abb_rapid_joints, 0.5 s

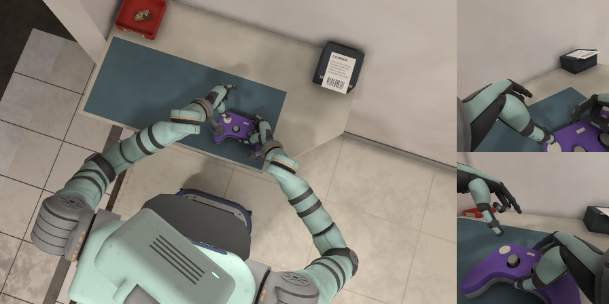R joints 18 34 -42 111 36 -49 87, 420 -42 31, 1 70 -71, 100 -2 0, 41, tips 13 3 104, 13 74 105, 5 38 53. L joints 24 16 -34 112 30 -82 84, 469 20 91, 17 -45 -88, -99 -7 -15, 53, tips 12 5 104, 12 -84 105, 5 -36 62. Torso joints 342. Base. Camera 149 -66 1204, 16 4 -99, 31 -95 1
T_ROB_R: MoveAbsJ [17.9,34.4,-42.4,111.1,36.4,-49.2,86.6], vmax, fine, tool0;
T_ROB_R: g_MoveTo 40.6;
T_ROB_R: Set_thumb [13.0,2.7,104.3];
T_ROB_R: Set_index [12.9,74.1,105.0];
T_ROB_R: Set_middle [4.9,37.7,52.7];
T_ROB_L: MoveAbsJ [23.6,16.5,-34.1,112.3,29.9,-82.3,84.2], vmax, fine, tool0;
T_ROB_L: g_MoveTo 52.6;
T_ROB_L: Set_thumb [12.5,5.2,104.0];
T_ROB_L: Set_index [12.4,-83.8,105.2];
T_ROB_L: Set_middle [5.4,-36.2,62.1];
Set_torso [342.5];
Set_base [0.0,0.0,0.0];

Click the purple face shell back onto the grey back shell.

T_ROB_R: MoveAbsJ [17.8,34.3,-42.4,110.8,36.2,-48.8,86.4], vmax, fine, tool0;
T_ROB_R: g_MoveTo 26.2;
T_ROB_R: Set_thumb [12.9,12.8,104.3];
T_ROB_R: Set_index [12.9,65.1,105.0];
T_ROB_R: Set_middle [5.0,37.3,53.0];
T_ROB_L: MoveAbsJ [22.6,17.5,-33.2,113.7,31.8,-81.5,83.8], vmax, fine, tool0;
T_ROB_L: g_MoveTo 58.0;
T_ROB_L: Set_thumb [12.5,10.2,103.0];
T_ROB_L: Set_index [12.4,-88.8,103.2];
T_ROB_L: Set_middle [5.4,-36.5,61.7];
Set_base [0.1,0.0,0.0];
